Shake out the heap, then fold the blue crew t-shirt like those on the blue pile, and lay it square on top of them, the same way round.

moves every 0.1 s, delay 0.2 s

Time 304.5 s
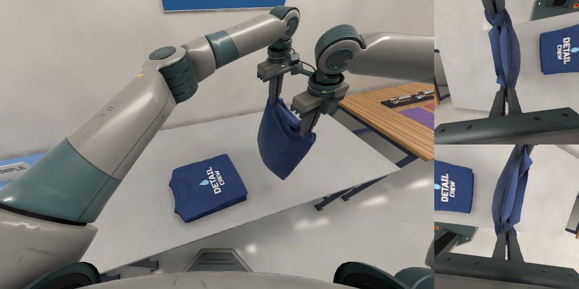C548 R576589341523597509591475534006e639527302 L560585385523597509409524466007e474536334 E500548

B486539500
B488534500
B490528500
B493522500
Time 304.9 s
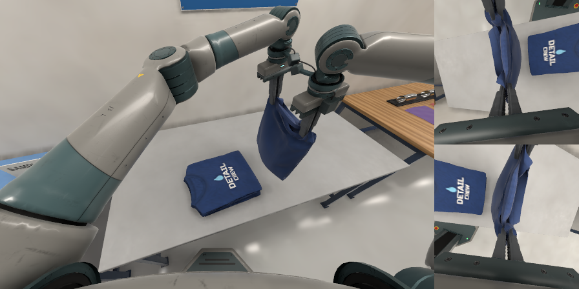C548 R576589341523597509591475534006e639527302 L560585385523597509409524466007e474536334 E500548

B494517500
B496512500
hold
hold
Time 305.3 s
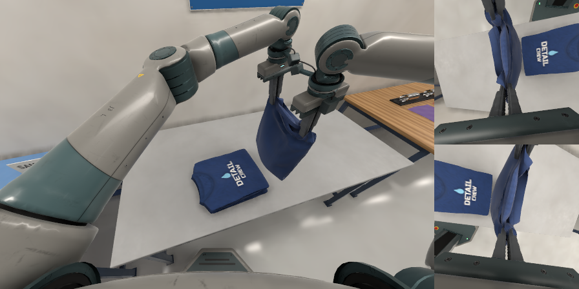C549 R576589341523597509591476534006e639527302 L560585385523597509409524466007e474536334 E500548

hold
hold
hold
hold
